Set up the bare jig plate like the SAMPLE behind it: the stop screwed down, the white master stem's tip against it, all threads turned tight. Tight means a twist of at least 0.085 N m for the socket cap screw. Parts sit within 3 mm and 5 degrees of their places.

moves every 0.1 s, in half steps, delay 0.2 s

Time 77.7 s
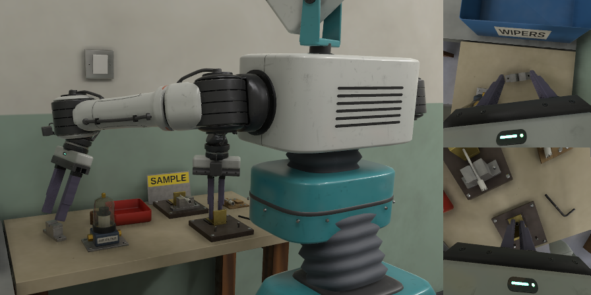C510 R497606554500600500600500506012e569530575 L392598528473593474432500573072e428526473

R500500500500394500500
R500500500500394500500
R500500500500396500488
R500500500500416500500
R500500500500440500500
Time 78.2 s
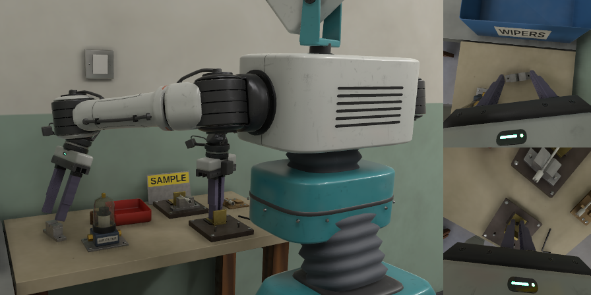C510 R497605554500600500548500588012e569527575 L392598528473593474432500573072e428526473

R500500500500468500500
hold
hold
hold
hold
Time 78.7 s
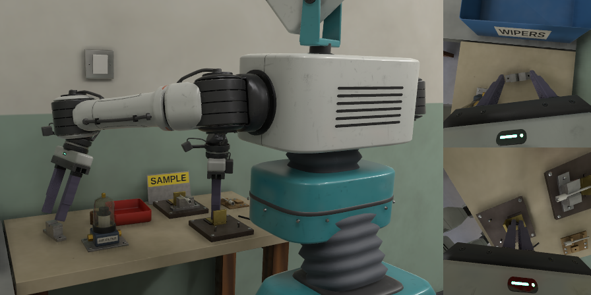C510 R497605554500600500502500600007e569526575 L392598528473593474432500573072e428526473

R499500498500522500500
R499500498500548500500
R500500500500574500500e502514499
R500500500500596500500
R500500500500604500500
R500500500498606501500
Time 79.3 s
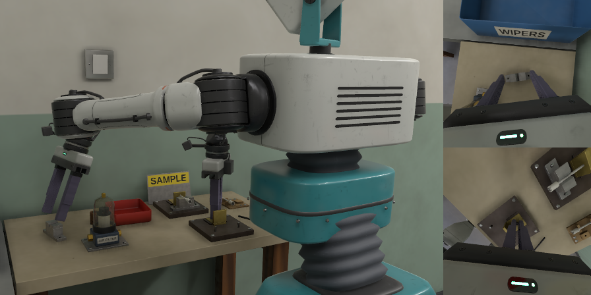C510 R497605554500600500535500594007e569528575 L392598528473593474432500573072e428526473

R500500500498606501500
R500500500500606500500
R500500500500606500500
R500500500500606500500
R500500500500606500500
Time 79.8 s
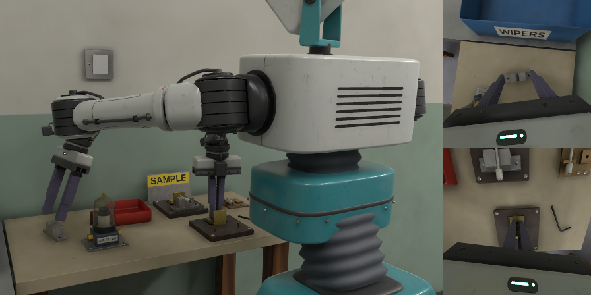C510 R497605554500600500598500520007e569531575 L392598528473593474432500573072e428526473

R500500500498606501500
R500500500498606501500
R500500500499606498500
R500500500499606498500
R500500500500606500500
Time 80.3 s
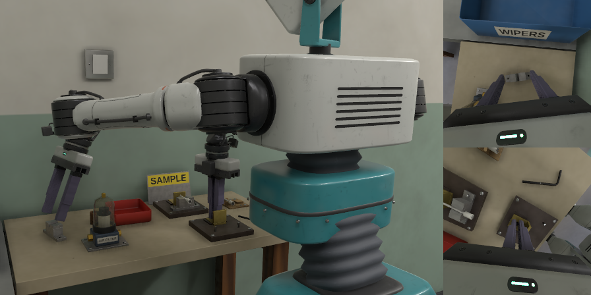C510 R497605554499600500569500427007e570534574 L392598528473593474431500573072e428526473

R500500500500606500500
R500500500500606500500
R502500499500606500500
R502500499500606500500e502524493
R502500499500606500500
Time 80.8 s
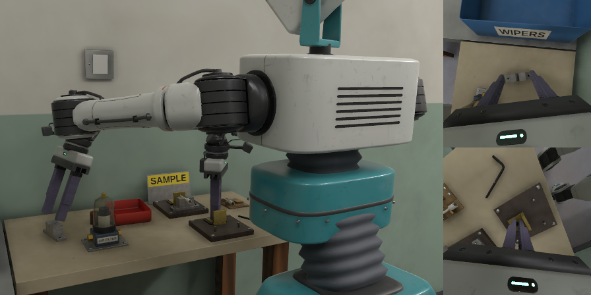C510 R497606554500600500475500403007e570537573 L392598528473593474432500573072e428526473

R502500499500606500500
R502500499499606498500
R502500499499606498500
R500500497500606500500
R500500497500606500500
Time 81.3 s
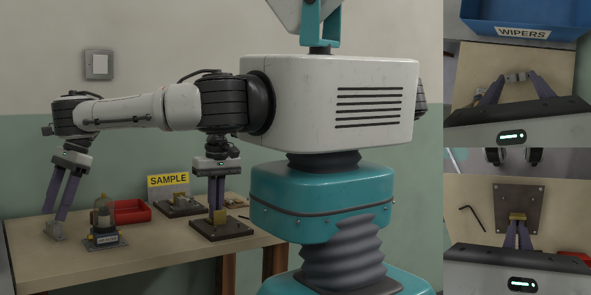C510 R497606554500600500404500471007e570543571 L392598528473593474432500573072e428526473

R500500497498606501500
R499500498498602501510
R499500498497582500505
R499500498499560498500
R499500498500534500500
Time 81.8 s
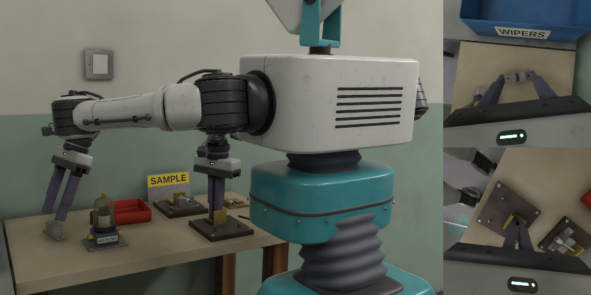C510 R497606554499600500424499565007e570548569 L392598528473593474432500573072e428526473

hold
R501500502
hold
hold
hold
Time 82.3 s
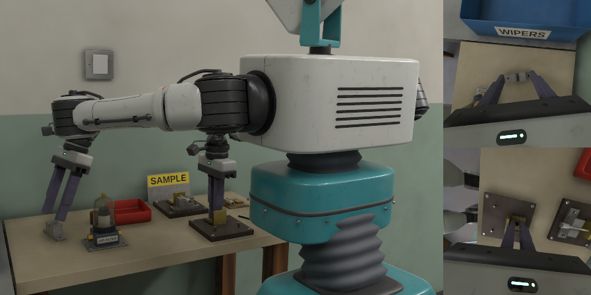C510 R497606554500600500446500584012e570550568 L392598528473593474432500573072e428526473

R500500500500476500500
R500500500500450500500
R500500500500426500500
R500500500500406500500
R500500500500396500500
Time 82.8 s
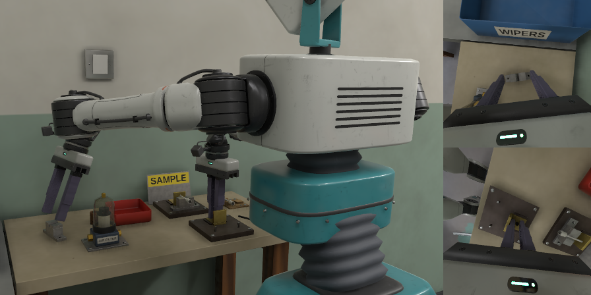C510 R497606554500600500426500567012e570549569 L392598528473593474432500573072e428526473

R500500500500398500488
R500500500500416500500
R500500500500440500500
R500500500498468501500
hold
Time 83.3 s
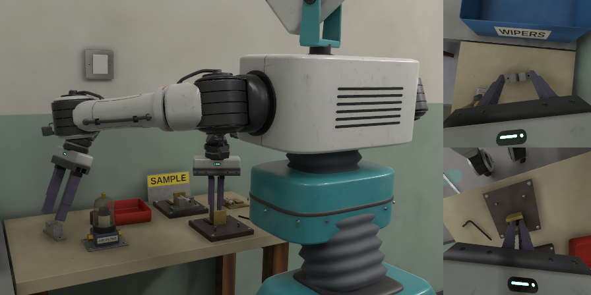C510 R497606554500600500401500486008e570543571 L392598528473593474432500573072e428526473

R500500500500498500500
hold
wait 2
R500500500500522500500
R500500500500548500500
R500500500500574500500
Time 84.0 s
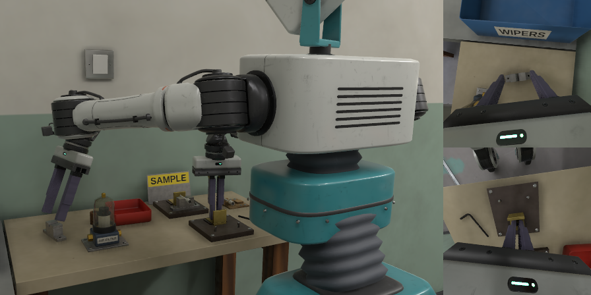C510 R497606554500600499403500477007e570543571 L392598528473593474432500573072e428526473

R500500500500590500500
R500500500500580500500
R500500500500558500510
R500500500500532500504
hold
